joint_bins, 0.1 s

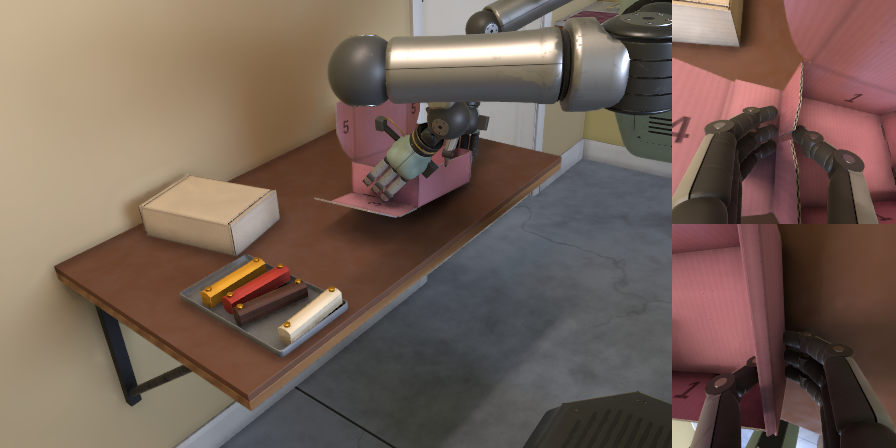R joints 90 40 -109 98 -54 5 -126, 541 -135 26, 4 31 -95, 6 -95 -31, 4, tips 0 -16 143, 23 7 145, 0 6 145, -23 6 144. L joints 91 30 -110 118 -65 -51 -93, 573 100 85, 68 -4 -73, 5 -99 10, 16, tips 0 18 144, 23 -16 146, 0 -15 146, -23 -15 146. Torso joints 657. Base. Camera -146 1100 695, 57 -66 -49, -79 -61 -8

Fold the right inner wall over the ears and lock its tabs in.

128 128 128 128 128 128 128 0 128 128 128 128 128 128 128 128 128 128 128 128 129 133 135 127 132 146 125 46 128 127 128 128 129 129 128 128 128 128 128 128 128 128 128 128
